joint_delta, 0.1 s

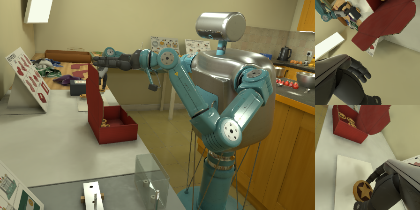R joints 71 58 -37 69 93 -81 -50, 590 -431 77, 0 0 -100, 64 77 0, 30, tips 15 16 124, 15 78 126, 7 43 68. L joints 71 31 -28 110 45 -55 -80, 680 153 331, 100 6 0, -6 99 14, 45, tips 15 -17 124, 21 -77 125, 4 -77 125. Torso joints 189. Base. Camera 784 923 458, -36 -88 -31, -93 35 10

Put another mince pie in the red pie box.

R483497498620480522616485t500506499i501494500m500500498 L500500500500500500500501t500500500i500500500m500500500 B500500500
